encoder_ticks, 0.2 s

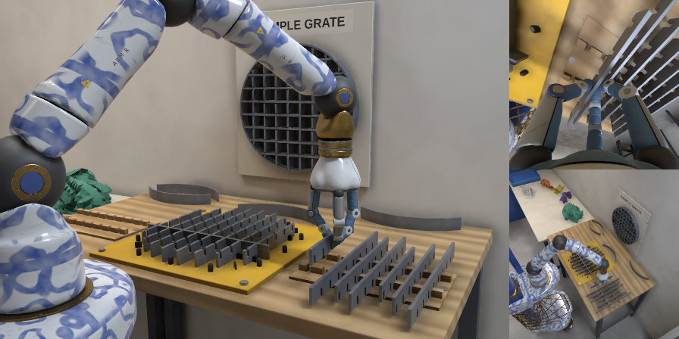R joints 21 36 -17 92 12 54 48, 485 -273 67, 0 -1 -100, 2 -100 1, 0, tips 0 -10 146, 5 5 145, -5 5 146. Torso joints 518. Base. Camera -335 -613 354, 84 52 -18, 53 -85 -2
2283,2458,1858,3094,2182,2657,2591,0,0,-10,146,5,5,145,-5,5,146,518,0,0,2048

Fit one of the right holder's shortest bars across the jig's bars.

2270,2410,1865,3118,2160,2682,2557,36,0,19,126,-25,-15,114,26,-16,114,518,0,0,2048
